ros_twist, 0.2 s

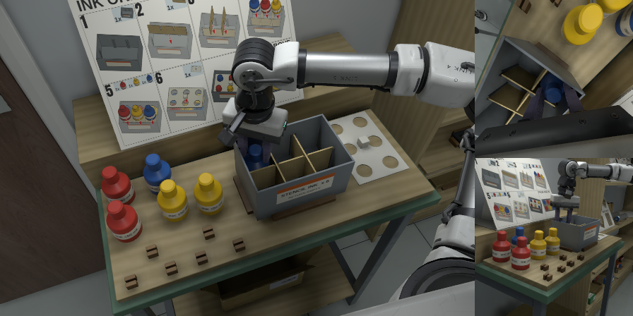R 665 101 110, 0 0 -100, 54 84 0, 37. Camera 199 205 716, 60 -9 -79, -20 -98 -5

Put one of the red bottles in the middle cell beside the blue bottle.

twist: {linear: {x: -0.001, y: 0.001, z: 0.045}, angular: {x: 0.00, y: 0.00, z: 0.00}}
gripper: {position: 0.037}
